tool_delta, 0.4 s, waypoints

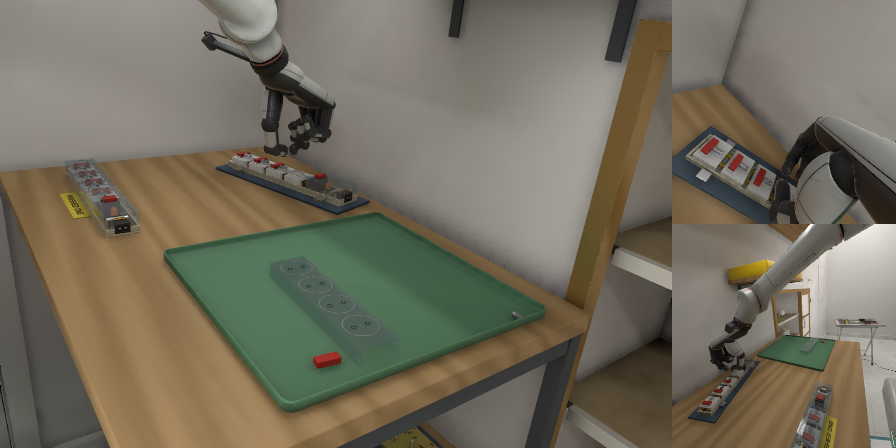R -67 304 1054, -1 100 0, 66 0 75, 0, tips 25 51 154, 26 82 156, 8 62 106, -14 57 94, -30 56 85. Camera 365, 3 38 92, 100 -8 0

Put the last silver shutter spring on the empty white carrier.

R486496500499500500502t500499500i500502500m501500500r500500500l500500500
